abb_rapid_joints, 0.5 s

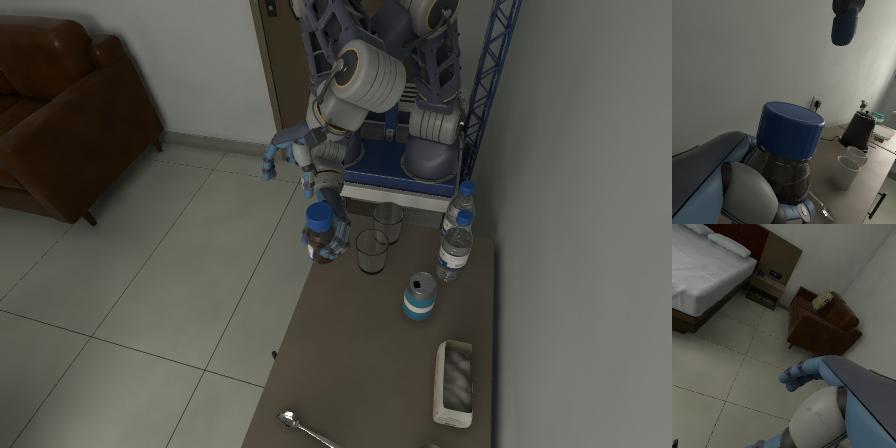R joints 0 17 31 86 -44 99 149, 646 -77 388, 32 -11 -94, -35 -94 -1, 69, tips 13 -2 105, 20 80 105, 5 80 105, -8 34 55. L joints -11 21 32 133 70 -69 40, 661 -39 248, 85 -30 -43, -35 -94 -2, 31, tips 13 -17 103, 17 -61 104, 3 -60 104, -11 -67 101. Torso joints 509. Camera 1054 145 804, -62 -22 -76, -27 96 -6
T_ROB_R: MoveAbsJ [0.0,16.6,30.8,86.4,-44.5,98.9,149.0], vmax, fine, tool0;
T_ROB_R: g_MoveTo 69.3;
T_ROB_R: Set_thumb [12.5,-1.8,104.5];
T_ROB_R: Set_index [19.9,79.7,105.1];
T_ROB_R: Set_middle [5.4,80.5,105.2];
T_ROB_R: Set_ring [-8.3,33.6,55.4];
T_ROB_L: MoveAbsJ [-11.4,21.4,32.4,132.8,70.4,-69.1,40.3], vmax, fine, tool0;
T_ROB_L: g_MoveTo 30.9;
T_ROB_L: Set_thumb [12.8,-16.9,102.9];
T_ROB_L: Set_index [17.2,-60.5,104.0];
T_ROB_L: Set_middle [3.0,-60.2,103.7];
T_ROB_L: Set_ring [-10.6,-66.9,101.3];
Set_torso [508.9];

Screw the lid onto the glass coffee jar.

T_ROB_R: MoveAbsJ [3.8,13.0,29.1,86.1,-44.9,97.6,140.9], vmax, fine, tool0;
T_ROB_R: g_MoveTo 69.5;
T_ROB_R: Set_thumb [12.6,-1.6,104.6];
T_ROB_R: Set_index [19.9,79.5,105.1];
T_ROB_R: Set_middle [6.0,79.7,105.0];
T_ROB_R: Set_ring [-8.6,33.9,55.1];
T_ROB_L: MoveAbsJ [-11.2,36.2,26.0,124.6,72.8,-76.2,46.1], vmax, fine, tool0;
T_ROB_L: g_MoveTo 16.0;
T_ROB_L: Set_thumb [16.1,-48.8,93.0];
T_ROB_L: Set_index [17.0,-45.7,101.4];
T_ROB_L: Set_middle [3.1,-54.4,101.8];
T_ROB_L: Set_ring [-10.5,-61.3,100.5];
